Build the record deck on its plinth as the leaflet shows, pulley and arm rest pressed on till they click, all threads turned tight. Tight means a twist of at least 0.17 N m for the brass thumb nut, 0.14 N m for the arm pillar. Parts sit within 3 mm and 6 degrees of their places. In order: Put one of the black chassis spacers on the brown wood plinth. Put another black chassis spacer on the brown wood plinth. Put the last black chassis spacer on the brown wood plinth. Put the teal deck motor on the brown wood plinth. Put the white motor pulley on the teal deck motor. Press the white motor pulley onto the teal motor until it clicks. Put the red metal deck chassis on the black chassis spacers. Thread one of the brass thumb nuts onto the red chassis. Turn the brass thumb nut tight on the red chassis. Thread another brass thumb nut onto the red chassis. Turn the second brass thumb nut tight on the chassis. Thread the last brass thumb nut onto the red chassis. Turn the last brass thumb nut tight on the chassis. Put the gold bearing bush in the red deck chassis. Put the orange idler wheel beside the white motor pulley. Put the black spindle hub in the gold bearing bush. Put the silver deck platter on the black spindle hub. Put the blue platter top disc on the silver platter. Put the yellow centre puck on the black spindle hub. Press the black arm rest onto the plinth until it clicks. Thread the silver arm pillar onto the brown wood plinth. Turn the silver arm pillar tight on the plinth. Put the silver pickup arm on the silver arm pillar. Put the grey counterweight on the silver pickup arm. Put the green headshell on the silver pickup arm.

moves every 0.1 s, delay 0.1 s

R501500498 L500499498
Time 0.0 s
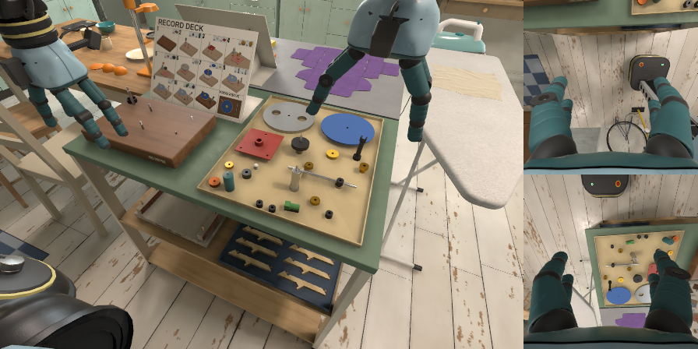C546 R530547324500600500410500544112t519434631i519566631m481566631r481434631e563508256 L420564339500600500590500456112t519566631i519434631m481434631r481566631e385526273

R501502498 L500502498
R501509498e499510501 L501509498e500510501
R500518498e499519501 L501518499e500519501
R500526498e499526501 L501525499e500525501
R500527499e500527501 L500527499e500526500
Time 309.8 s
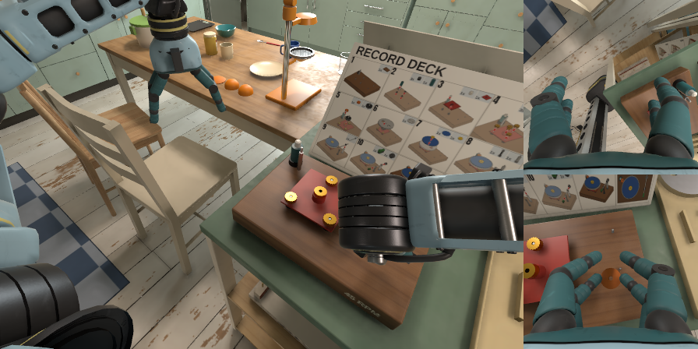C546 R547594312543577547574499433023t519481631i519520631m481521631r481479632e586519255 L457569363499600500594501533112t519566631i519434631m481434631r481566631e406535310

R470487566502455501500r500510497
R470486567502461501500m500490497
R470486566502466501500
R469485566502470501500r500510497
R469485566502474501500
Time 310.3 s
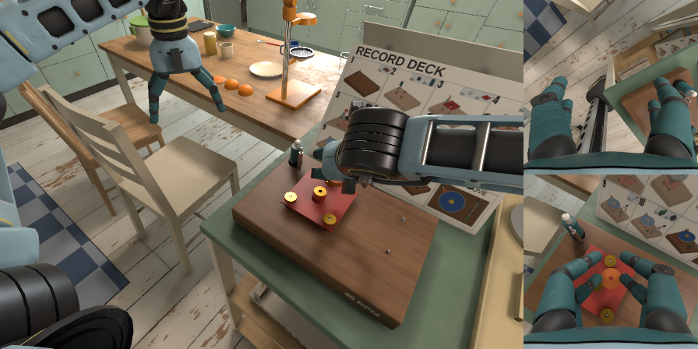C546 R531588342507578563600499491023t519481631i519520631m481521631r481479631e585524259 L457569363499600500594501533112t519566631i519434631m481434631r481566631e406535310

R471487563502481502500m500489497r500511497
R474490557502488502500
R479495544
R485499532
R492501517r500512497
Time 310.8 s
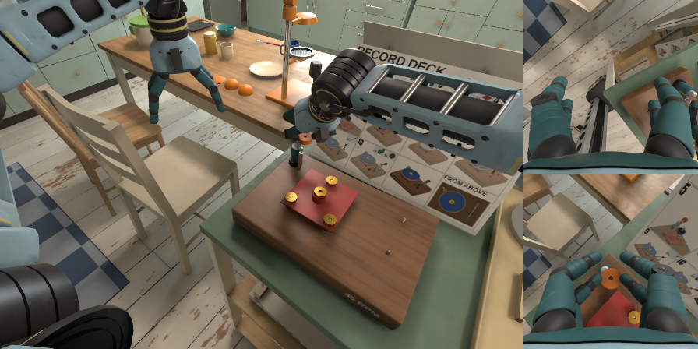C546 R518585368492578562599500514023t519481631i519520631m481521631r481479631e569535270 L457570363499600500594501533112t519566631i519434631m481434631r481566631e406535310

Rm500488497
Rr500512496
R502499499
Rm500487497
hold
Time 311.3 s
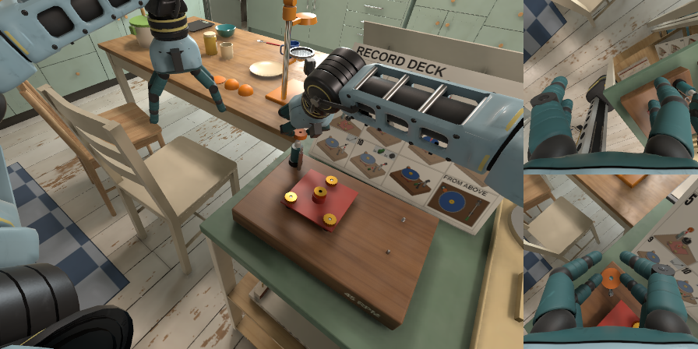C546 R517585371491577563599500514023t519481631i519520631m481521632r481480631e564538272 L457569363499600500594501533112t519566631i519434631m481434631r481566631e406535310

R501499497
R502501490m500486496r500512496
R502502483m500486495
R502504480
R502505481
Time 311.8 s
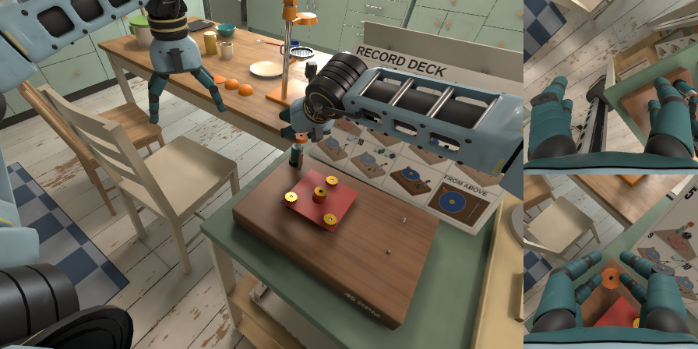C546 R517586368491576564599500513023t519481631i519520631m481521632r481480631e566537271 L457569363499600500594501533112t519566631i519434631m481434631r481566631e406535310

R502507487499500499500m500486495
R501508493r500513496
R500506498
Rm500486494
hold
